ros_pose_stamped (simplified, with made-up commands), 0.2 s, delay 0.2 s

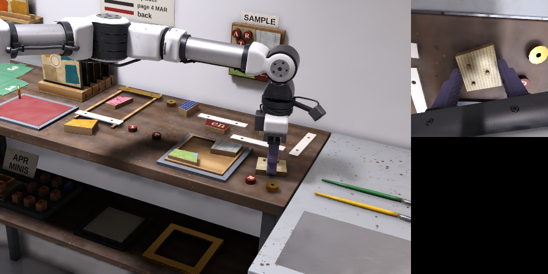R 728 -453 21, 0 -2 -100, -91 -41 1, 54. Camera -239 -882 592, 76 48 -44, 55 -83 5
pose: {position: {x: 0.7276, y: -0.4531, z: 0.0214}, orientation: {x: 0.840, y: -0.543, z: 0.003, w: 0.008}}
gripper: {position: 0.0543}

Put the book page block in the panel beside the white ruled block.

pose: {position: {x: 0.7259, y: -0.4336, z: 0.0585}, orientation: {x: 0.832, y: -0.555, z: 0.003, w: 0.008}}
gripper: {position: 0.0443}
